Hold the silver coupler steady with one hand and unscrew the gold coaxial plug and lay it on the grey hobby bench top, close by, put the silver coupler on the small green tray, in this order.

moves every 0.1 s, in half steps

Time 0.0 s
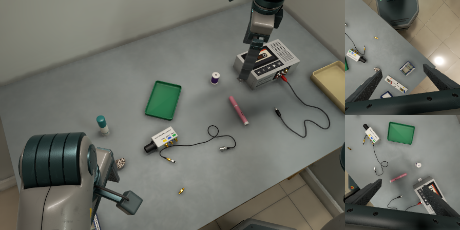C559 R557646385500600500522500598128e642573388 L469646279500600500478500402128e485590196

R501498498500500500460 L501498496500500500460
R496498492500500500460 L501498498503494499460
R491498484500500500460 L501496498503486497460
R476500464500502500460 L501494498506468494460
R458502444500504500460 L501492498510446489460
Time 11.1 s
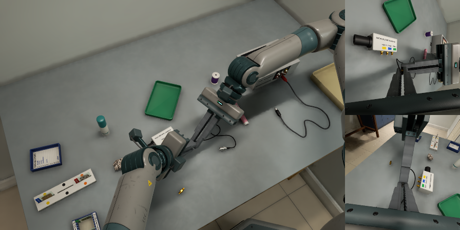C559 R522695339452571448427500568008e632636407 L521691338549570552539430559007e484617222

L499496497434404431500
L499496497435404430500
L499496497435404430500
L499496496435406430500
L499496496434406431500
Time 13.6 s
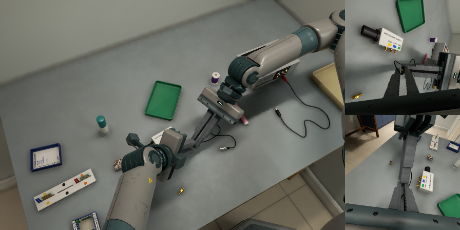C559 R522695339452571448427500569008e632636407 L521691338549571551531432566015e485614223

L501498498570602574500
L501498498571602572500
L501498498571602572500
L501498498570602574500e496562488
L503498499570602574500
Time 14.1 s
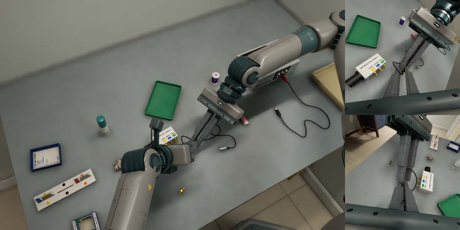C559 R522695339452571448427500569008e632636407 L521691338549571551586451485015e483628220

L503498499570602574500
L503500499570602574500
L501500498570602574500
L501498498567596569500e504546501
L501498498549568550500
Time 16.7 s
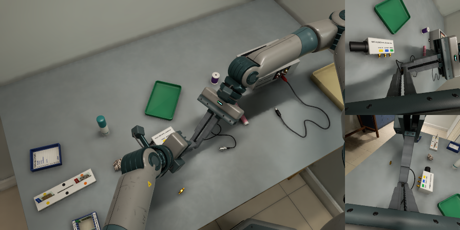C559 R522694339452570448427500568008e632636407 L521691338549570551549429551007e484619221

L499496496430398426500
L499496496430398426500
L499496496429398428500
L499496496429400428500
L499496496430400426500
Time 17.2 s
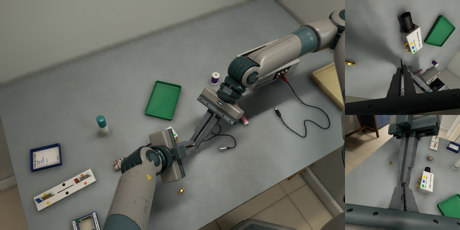C559 R522694339452570448427500568008e632636407 L521691338549570552462464585007e488607225

L499496496430400426500
L499496496430398426500
L499496496428398425500
L499496496440416440500
L499496496462448462500
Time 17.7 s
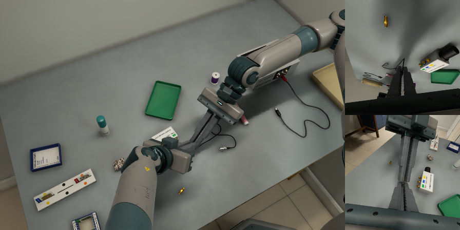C559 R522694339452570448427500568008e632636407 L521691338549570552414527544007e493596231

hold
hold
hold
hold
L501498496523534525510
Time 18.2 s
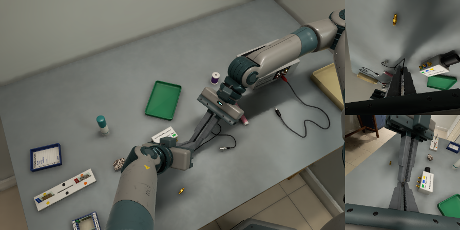C559 R522694339451570448427500568008e632636407 L520691338549571551413536533008e494595233

L501498496547568550508
L503498497564594568500
L503500499568600574500
L502500501570602574500
L502500501570602574500
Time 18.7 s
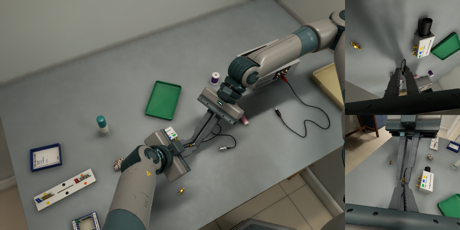C559 R522695339452571448427500569008e632636407 L521691338549571551452473583015e489603228

L503498499570602574500
L503498499570600574500
L501498498570600574500
L503498499570602574500
L501498498570602574500
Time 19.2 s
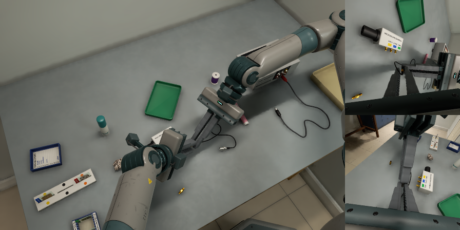C559 R522695339452571448427500569008e632636407 L521691338549571551539430560015e485615223

L501498498570602574500e489562484
L501498498570602574500
L501498498570602574500
L501498498570602574500
L501500498571602572500
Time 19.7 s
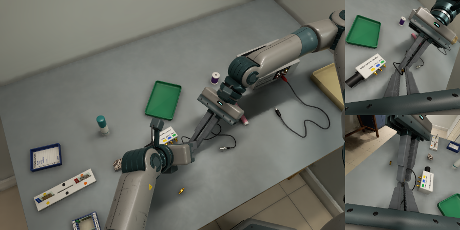C559 R522695339452571448427500569008e632636407 L521691338548571551586452485015e483628220

L503498497571602572500
L503498499570602574500
L503498499570602574500e503548497
L501498498567596571500
L501498498549568550500
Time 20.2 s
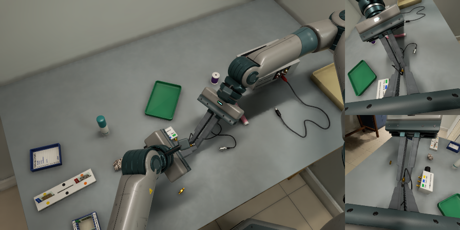C559 R522695339452571448427500569008e633637407 L521691338549571551556520420015e483639218

L501498496526538528500
hold
hold
hold
hold
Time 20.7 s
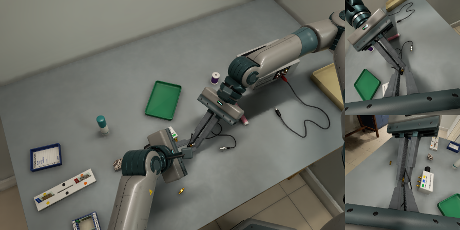C559 R522695339452571448427500568008e633637407 L521691338549571551539535415015e483641218

L501498498500500500485
hold
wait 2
L503498499498498499500
L503498499483476482500
L503498499463444460500
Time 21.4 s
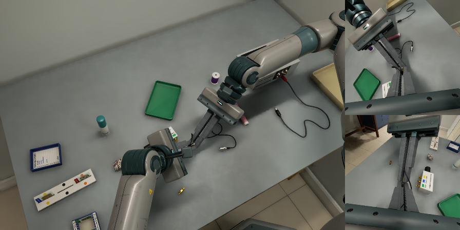C559 R522695339452571448427500568008e633637407 L521691338549571551542532415007e483641218

L501498498445416439500
L501498496435404430500
L501496496432400426500
L501496498430398426500e501442511
L501496498430398426500
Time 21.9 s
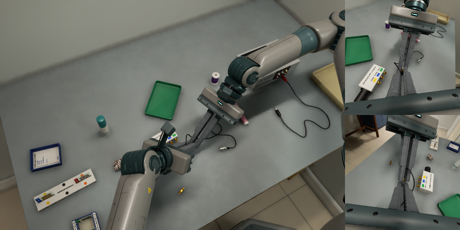C559 R522695339452571448427500568008e632636407 L521691338549570551586469460007e483633218

L501496498430398426500
L501498496429398428500
L501498496429398428500
L501496496429398428500
L501496498430398426500
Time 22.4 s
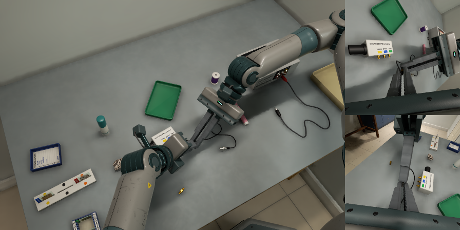C559 R522695339452570448427500568008e632636407 L521691338549570551553429546007e484620221

L501496498430398426500
L499496497430398426500
L499496496430398426500
L499496496429398428500
L499496496430398426500
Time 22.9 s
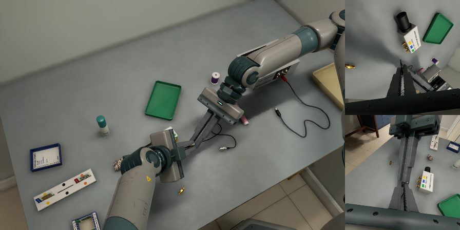C559 R522694339452570448427500568008e632636407 L521691338549570552466460585007e487607225

L499496496428400425500
L499496496430400426500
L499496496429400428500
L499496497445422444500
L499496496467454468500
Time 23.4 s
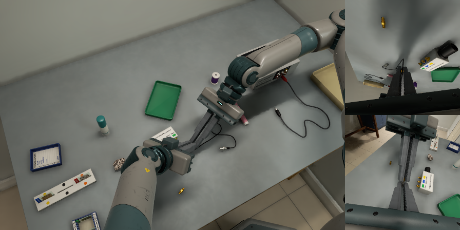C559 R522694339452570448427500568008e632636407 L520691338549570552415524547007e493597231

hold
hold
L499498496500500500500
hold
L501498496508512507510
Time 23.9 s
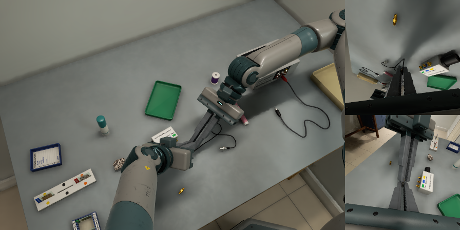C559 R522694339451570448427500568008e632636407 L520691338549571551413536533007e494595232

L501498496528540530508
L501498496548572552500
L503498499562592567500
L503500499568600574500
L502500501570602574500
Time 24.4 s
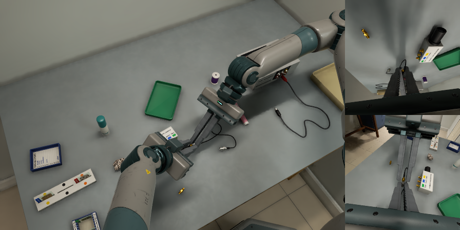C559 R522695339452571448427500569008e632636407 L521691338549571551434492575015e490602228

L503500499570602574500
L503500499570602574500
L501498498572600575500
L503498499570600574500e483560482
L501498498570600574500
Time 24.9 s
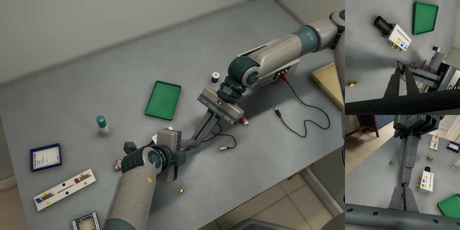C559 R522695339452571448427500569008e632636407 L521691338549571551508438578015e485614223

L501498498570602574500
L501498498570602574500
L501498498570602574500
L501498498570602574500
L503498499570602574500e497562495
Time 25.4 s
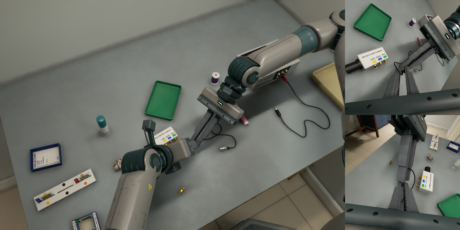C559 R522695339452571448427500569008e632636407 L521691338549571551583444500015e483627219

Re497498501 L501498498570602574500
L501498498570602574500
L501498498570602574500
L501500498570602574500
L501498498564592568500
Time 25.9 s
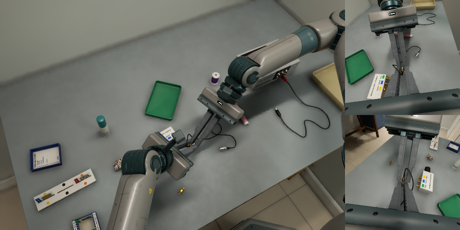C559 R522694339452571448427500568008e633636407 L521691338549571551566509425015e483639218

L503498499543562546500
hold
hold
hold
L501498496500502500500
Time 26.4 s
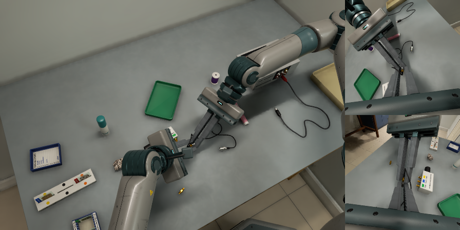C559 R522695339452571448427500568008e632636407 L521691338548571552540535415015e483643218

hold
hold
hold
L503498499500500500485
hold
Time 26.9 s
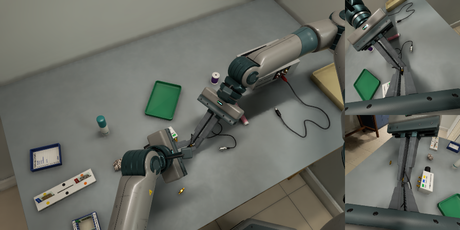C559 R522695339452571448427500568008e632636407 L521691338549571551539535415007e483643218

hold
hold
L501498498500498500500
L501498498485476482500
L501496498463444460500e498472506
L501496498443416438500
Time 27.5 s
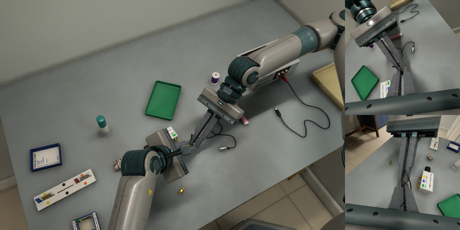C559 R522695339452571448427500568008e632636407 L521691338549570551552524418007e483641218

L503496497434404431500
L503496497431400428500
L501496496430398426500
Re497496501 L501496498430398426500e502442511
L501498498430398426500
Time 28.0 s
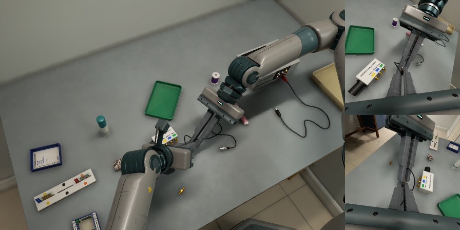C559 R522694339452570448427500568008e633636407 L521691338549570551587456477007e483631219

L501496498430398426500
L501496498430398426500
L499496497429398428500
L499496497429398428500
L499496496429398428500
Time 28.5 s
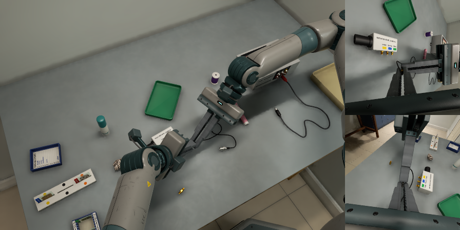C559 R522694339451570448427500569008e633636407 L521691338549570551546429553007e484618221

L499496496429398428500
L499496496430398426500
L499496496430398426500
L499496497430398426500
L499496497429398428500
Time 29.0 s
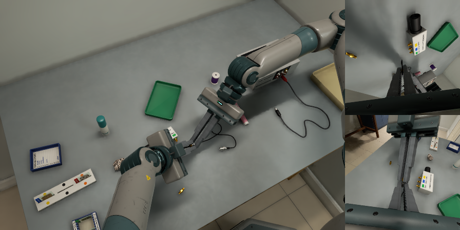C559 R522694339452570448427500568008e632636407 L521691338549570552450473583007e488606226

L499496496428400427500
L499496496429400428500
L499496496445422444500
L499496496467454466500
hold
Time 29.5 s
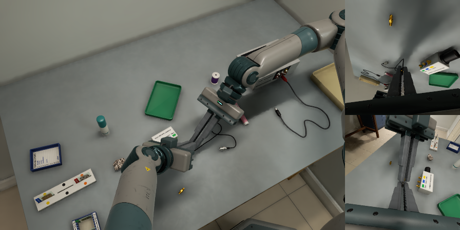C559 R522694339451570448427500568008e632636407 L521690338549571551413534535007e493596231

L499498496497496497500
hold
hold
L501498496523534525510
L501498496545568549508
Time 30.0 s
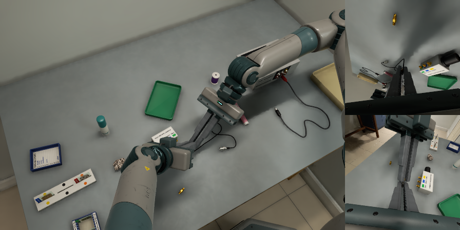C559 R522695339452570448427500568008e632636407 L520691338549571551413533537018e493596231

L501498496564592568500
L503500499568600574500
L503500499570602574500
L502500501569602576500
L503500499570602574500
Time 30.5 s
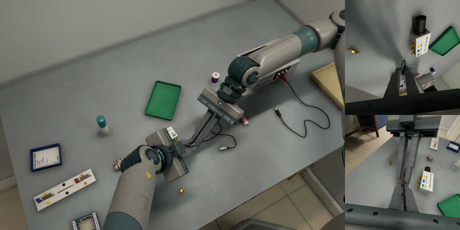C559 R522695339452571448427500569008e632636407 L521691338549571551452473584015e488607226

L501498498572602575500
L503498499570602574500
L501498498570600574500e485564482
L501498498570600574500
L501498498570602574500
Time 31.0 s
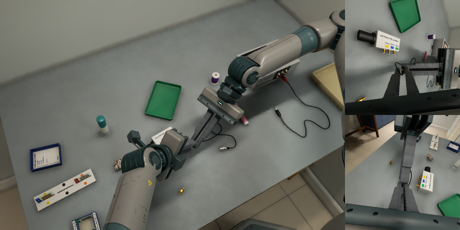C559 R522694339452571448427500568008e632636407 L521691338549571551547430553015e484619221

L501498498570602574500
L501498498570602574500e496562492
L503498499570602574500
L503498499570602574500
L503498499570602574500
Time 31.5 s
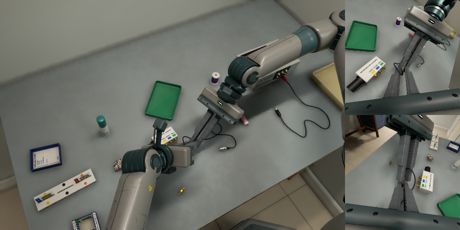C559 R522695339452571448427500569008e633636407 L521691338549571551587463468015e483632219

L501498498570602574500
L501498496570602574500
L501498496565596570500
L501498496547570550500
L501498498526538528500
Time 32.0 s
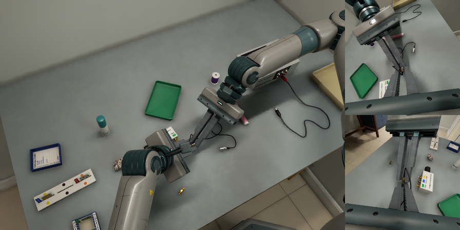C559 R522695339452571448427500568008e633636407 L521691338548571551546529416015e483642218

hold
hold
L503498499500500500500
hold
L503498499500500500485
